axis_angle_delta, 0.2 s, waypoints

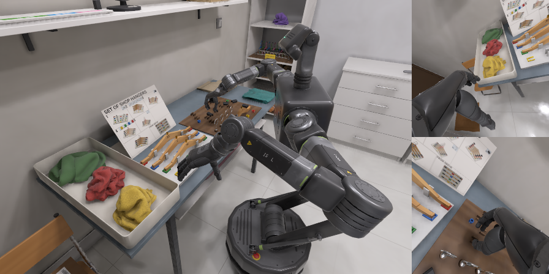R 432 -371 147, 2 0 -100, 92 -40 2, 28, tips 15 25 125, 24 68 125, 6 68 126, -10 40 66, -21 39 59. L 355 381 295, 0 0 -100, -100 0 0, 96, tips 15 12 123, 21 -106 124, 4 -106 125, -13 -107 122, -28 -104 102. Base. Camera 250 896 806, 14 -81 -57, -99 -17 0

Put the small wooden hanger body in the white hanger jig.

right position: -4.0 -4.1 -0.4; rotation: -0.12 -0.24 -0.97 1.8; gripper: 2.8; thumb: 0.0 0.0 0.0; index: 0.1 0.0 0.1; middle: 0.0 0.0 0.0; ring: 0.0 0.0 -0.1; little: 0.0 0.0 -0.1
left position: 0.0 0.0 0.0; rotation: 0.97 -0.25 -0.07 0.2
base: 0.0 0.1 0.0
